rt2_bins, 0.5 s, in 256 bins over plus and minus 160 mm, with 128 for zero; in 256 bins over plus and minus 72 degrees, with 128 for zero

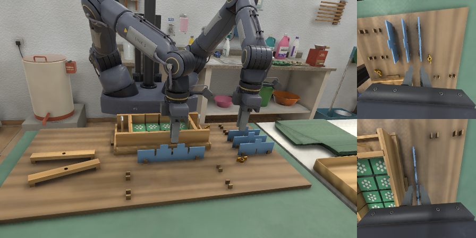R 536 27 104, 0 0 -100, 100 1 0, 17. L 516 261 124, 0 -1 -100, 99 -17 0, 17. Base. Camera 1114 -108 452, -87 22 -43, 21 98 7

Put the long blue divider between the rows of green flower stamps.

0 128 128 127 128 128 128 215 138 154 114 128 128 140 215 128 128 128
